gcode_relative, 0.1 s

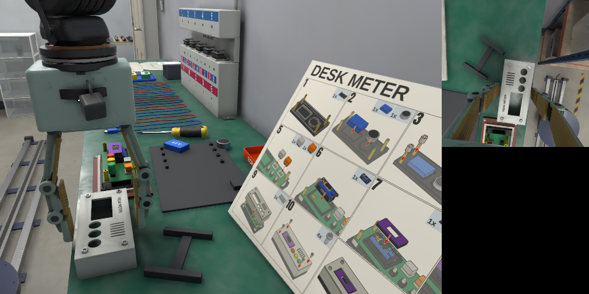R 837 95 36, 0 0 -100, -64 -77 0, 94. Base. Camera 1214 -178 346, -48 79 -40, 85 52 1

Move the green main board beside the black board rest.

G91 G1 X-0.2 Y-0.1 Z4.0
